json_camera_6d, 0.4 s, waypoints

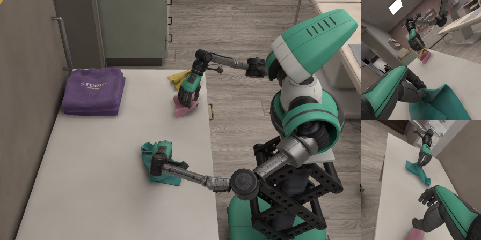R 54 -83 1888, -2 75 66, -58 53 -61, 47, tips 15 16 124, 21 78 126, 4 78 126, -13 78 122, -28 80 109. L -52 153 1709, 4 40 91, -12 91 -40, 0, tips 15 -37 125, 21 -51 126, 5 -52 126, -13 -47 122, -28 -49 109. Base. Camera 2139, 1 -74 -67
{"right": {"position": [0.054, -0.083, 1.888], "rotation": [0.813, 0.396, -0.427, -0.582, 0.532, -0.614], "gripper": 0.047, "thumb": [0.015, 0.016, 0.124], "index": [0.021, 0.078, 0.126], "middle": [0.004, 0.078, 0.126], "ring": [-0.013, 0.078, 0.122], "little": [-0.028, 0.080, 0.109]}, "left": {"position": [-0.052, 0.153, 1.709], "rotation": [0.992, 0.092, -0.082, -0.117, 0.910, -0.397], "gripper": 0.000, "thumb": [0.015, -0.037, 0.125], "index": [0.021, -0.051, 0.126], "middle": [0.005, -0.052, 0.126], "ring": [-0.013, -0.047, 0.122], "little": [-0.028, -0.049, 0.109]}, "base": [0.000, 0.000, 0.000]}

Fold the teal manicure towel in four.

{"right": {"position": [0.054, -0.084, 1.888], "rotation": [0.810, 0.400, -0.430, -0.587, 0.533, -0.610], "gripper": 0.048, "thumb": [0.015, 0.015, 0.124], "index": [0.020, 0.077, 0.125], "middle": [0.004, 0.077, 0.126], "ring": [-0.013, 0.078, 0.122], "little": [-0.028, 0.080, 0.109]}, "left": {"position": [-0.041, 0.134, 1.710], "rotation": [0.992, 0.089, -0.086, -0.120, 0.872, -0.475], "gripper": 0.000, "thumb": [0.021, -0.082, 0.100], "index": [0.018, -0.025, 0.113], "middle": [0.005, -0.039, 0.119], "ring": [-0.013, -0.047, 0.122], "little": [-0.028, -0.050, 0.109]}, "base": [0.000, 0.000, 0.000]}
